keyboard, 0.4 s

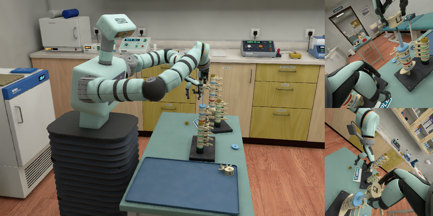R 185 415 1350, 0 100 0, 43 0 90, 23, tips 13 15 104, 13 63 105, 5 38 53. L 156 520 1485, -6 97 -26, -97 0 23, 27, tips 12 -12 104, 13 -67 105, 6 -36 62. Base. Camera 724, 0 36 93, 100 1 0

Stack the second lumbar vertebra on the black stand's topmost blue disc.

R> d3 f5 s1 i1 e3 j2 x15 thumb 1 0 0 L> d1
